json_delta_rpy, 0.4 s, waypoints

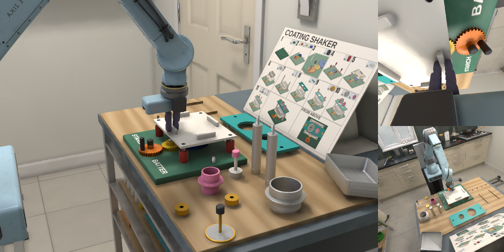R 566 65 951, 0 14 -99, -100 1 0, 7. Camera 201 -891 1367, 36 85 -38, 92 -40 -2

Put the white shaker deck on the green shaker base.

{"arm": {"position": {"x": 0.0, "y": 0.2, "z": -10.6}, "rotation": {"roll": 0.1, "pitch": -0.2, "yaw": 0.0}, "grip": 0.00}}
